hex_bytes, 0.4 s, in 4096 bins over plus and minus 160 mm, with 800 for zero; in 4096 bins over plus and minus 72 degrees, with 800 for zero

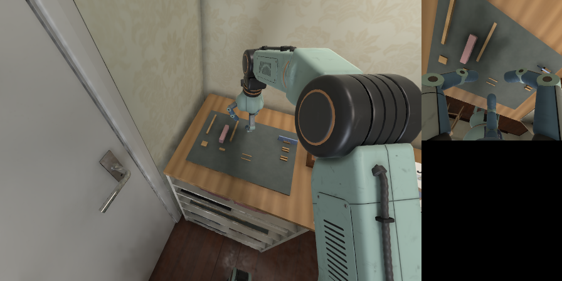R 132 565 485, 0 100 0, 93 0 -37, 49, tips 0 -34 136, 28 16 134, -27 16 134. Base. Camera 699, 0 82 58, 100 0 0

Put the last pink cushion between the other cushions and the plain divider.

7855169EF800800800AF780081C7FE7EE7EF7F58327E77EA800800800
